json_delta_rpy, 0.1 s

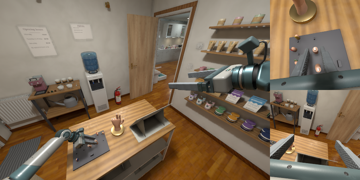R 525 -184 670, 76 50 -41, 59 -80 12, 128. L 560 380 69, 35 -45 -82, -83 -55 -5, 34. Base. Camera 144 6 840, 86 5 -52, 6 -100 0

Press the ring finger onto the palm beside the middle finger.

{"left": {"position": {"x": 0.8, "y": -1.5, "z": -4.6}}}
